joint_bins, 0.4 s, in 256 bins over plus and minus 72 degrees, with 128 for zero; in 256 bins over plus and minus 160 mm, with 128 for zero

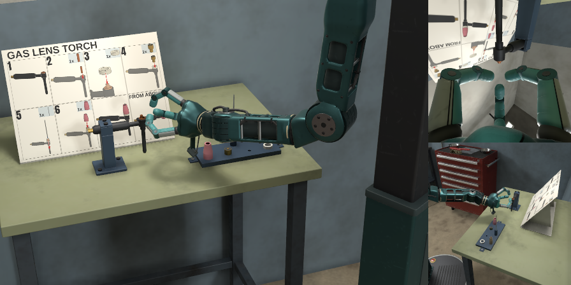R joints -15 -3 83 -74 -29 17, 580 100 1012, 93 36 6, -34 79 50, 22, tips 0 -20 136, 17 10 136, -17 10 136. Torso joints 823. Base. Camera -682 1144 1771, 62 -63 -46, -72 -70 -2

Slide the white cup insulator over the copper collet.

129 126 142 156 123 93 63 128 123 128 132 131 128 122 131 128 128 128 128 128
